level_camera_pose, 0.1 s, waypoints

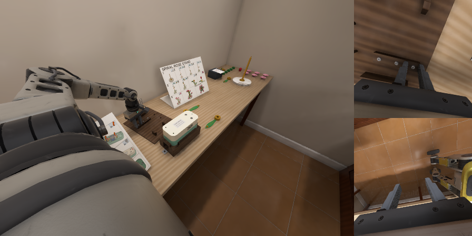R 346 205 -22, 0 100 0, -71 0 -71, 60. L -240 518 518, 0 100 0, -55 0 -84, 26. Base. Head 45 42. Camera 550, 0 67 74, 100 0 0
R586551245500600500429500429060 L440629379500600500445500416026 B500500500 E500500

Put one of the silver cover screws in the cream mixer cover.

R586551244500600500429500430060 L440629379500600500445500417000 B501500500 E499500
